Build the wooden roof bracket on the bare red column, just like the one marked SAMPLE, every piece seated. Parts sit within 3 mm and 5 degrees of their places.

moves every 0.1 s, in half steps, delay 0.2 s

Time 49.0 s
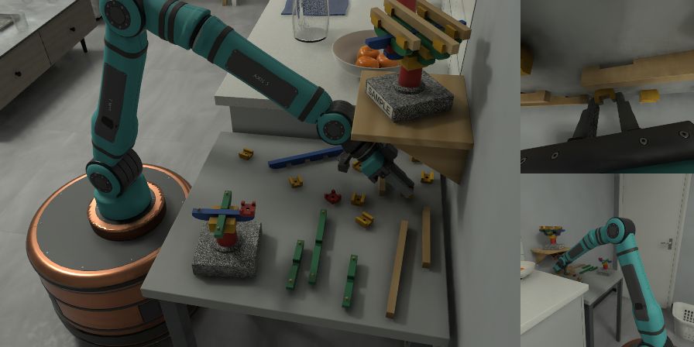C541 R570698461570562466531516594027

hold
hold
R496496505501502498500
R495496507
R494496508500504496500
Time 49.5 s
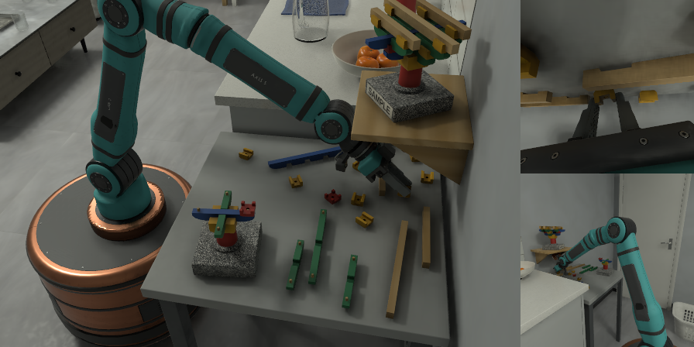C541 R569698462570563466531516594027

R496496509500504496500
R496496509500504496500
R496496509500504496500
R497494507500504496500
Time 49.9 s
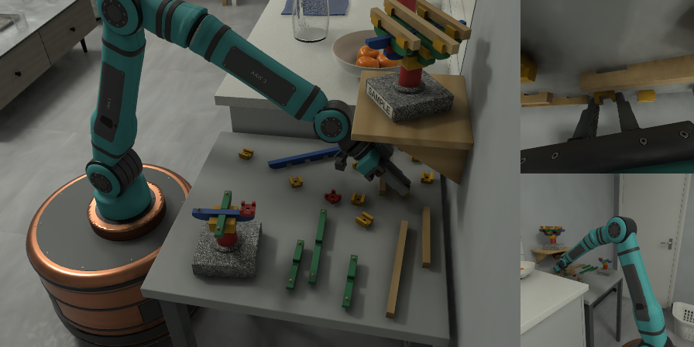C541 R569698463571561465533515593027

R497494507500504494500
R498494506500504494500
hold
R497494503500504496500
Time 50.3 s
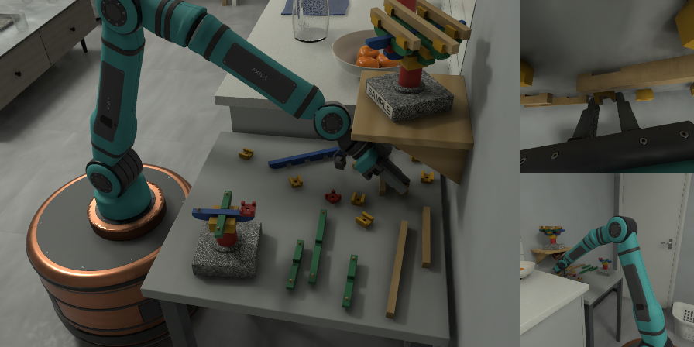C541 R569698464572559463536514592027

R496496505502504496500
R496494505502504496500
R496494505502504496500
R497496503500504496500
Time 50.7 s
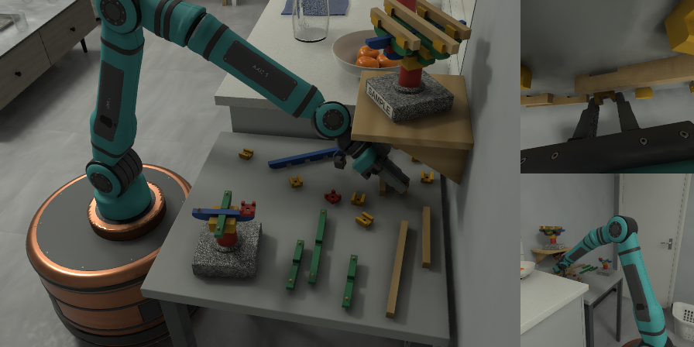C541 R568697464572558462538513592027

R497496503500504496500
R497496503
R497494503500502496500
R497494503500502496500
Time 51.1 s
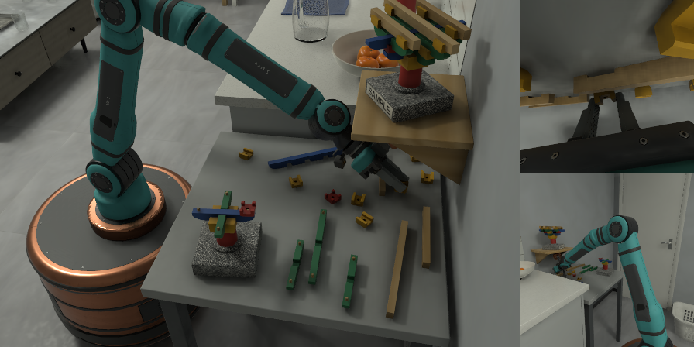C541 R568697465573556461540512591027

R497494503500504496500
R497494503500504496500
R494494504502504496500
R494494504502502496500
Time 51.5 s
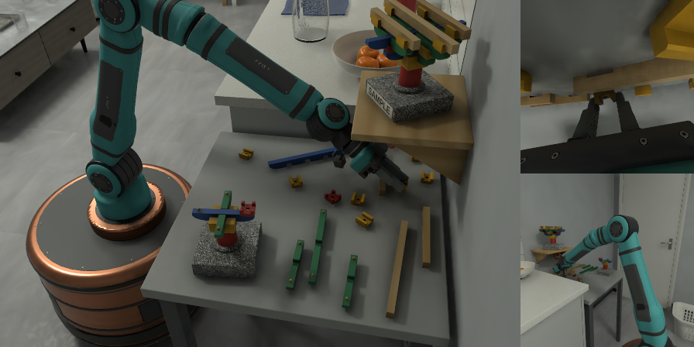C541 R568697465573555459542511590027

R494494504500502496500
R495494502500502496500
R495494502500504494500
R495494502
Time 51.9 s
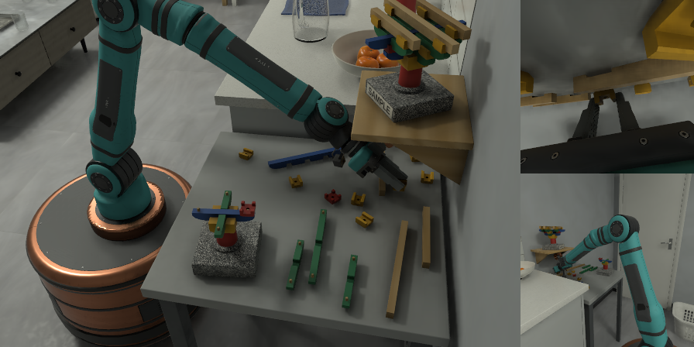C541 R567696465574553459543510590027

R495494502500504494500
R493494501
R493494501500504494500
R492492503500504494500
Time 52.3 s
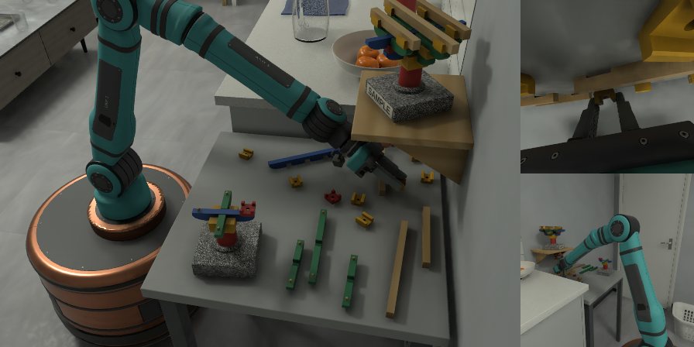C541 R566696465574551457545508589027

R492492503500504494500
R490492502500504494500
R488492502500504494500
R487492501501506492500
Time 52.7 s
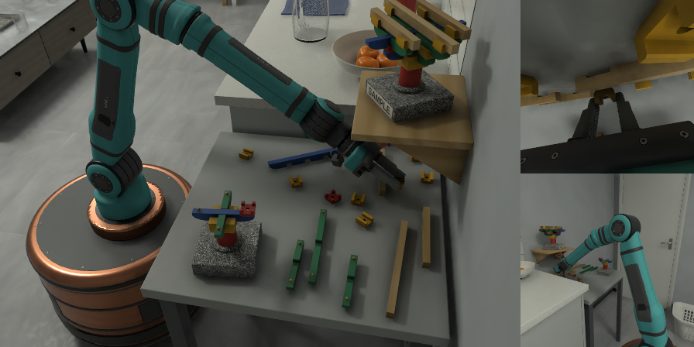C541 R565695465575549456547506588027

R487490501501506492500
R485490500501506492500
R484490497499506491500
R480490496499508491500
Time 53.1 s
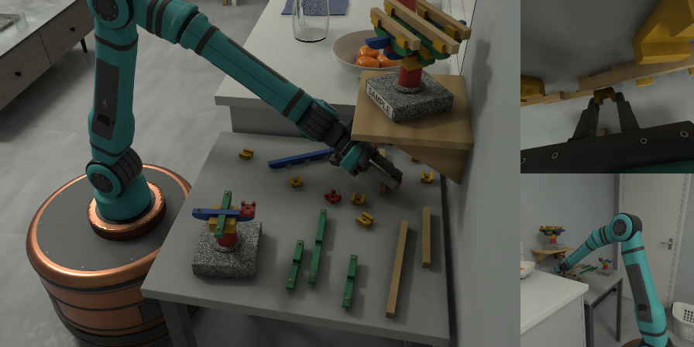C541 R564694465576546454550503586027

R474488495500510489500
R462484493501512487500
R450478490502514486500
R437476484500516485500
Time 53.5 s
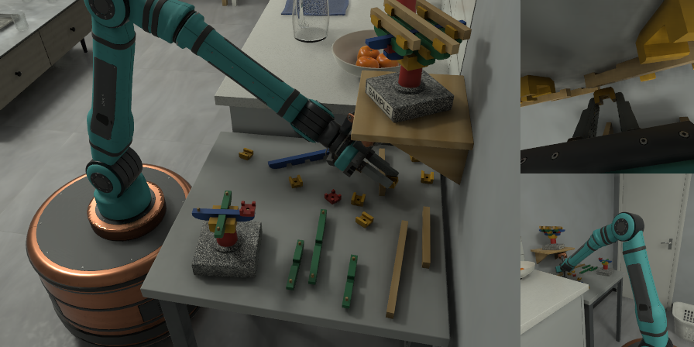C541 R560693465576542451554501584027

R429476479501516487500
R415474470500520489500
R401468462500524489500
R383460453501530492500
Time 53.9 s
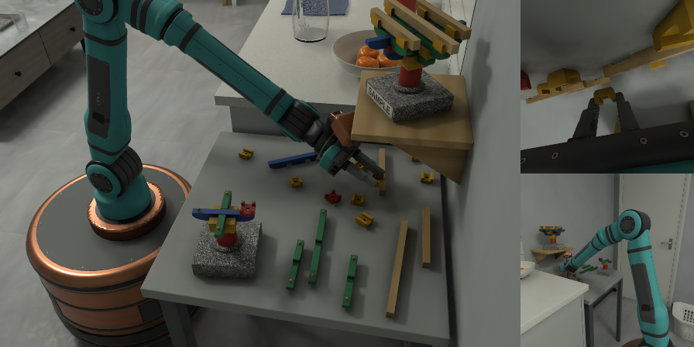C541 R551689462575536444561495579027

R374454444502534494500
R375446436504538500500
R379442432505542504500
R387436428508544508500
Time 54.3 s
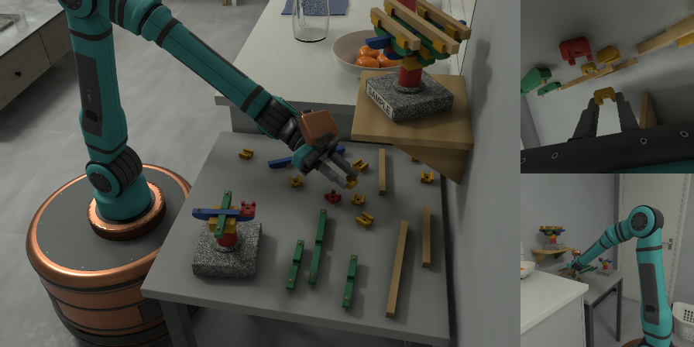C541 R530682453565534432574491567027

R388432426509544510500
R387426424512546512500
R386426421514546513500
R384426420516548513500
